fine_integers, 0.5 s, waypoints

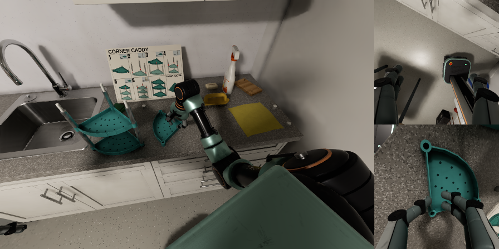R 564 -251 56, 28 11 -95, 88 37 30, 17, tips 0 -18 145, 12 17 146, -12 17 146. L 380 352 159, 0 0 -100, 0 -100 0, 126, tips 0 75 145, 12 -74 147, -12 -74 147. Base. Head -32 48. Camera 121 -41 594, 57 -35 -74, -53 -85 0
56427,-25150,5599,16342,24514,3712,1716,0,-1769,14537,1151,1658,14640,-1151,1656,14640,38019,35184,15926,31408,-4,-38,12610,0,7514,14545,1151,-7407,14654,-1151,-7407,14654,0,0,0,-5576,8371

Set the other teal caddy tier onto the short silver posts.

55256,-23712,5285,16309,24634,3835,1767,0,-1798,14547,1152,1692,14651,-1151,1689,14650,37985,35232,15926,31405,-3,-24,12610,0,7515,14544,1151,-7409,14652,-1151,-7409,14652,-5,6,3,-5564,8372
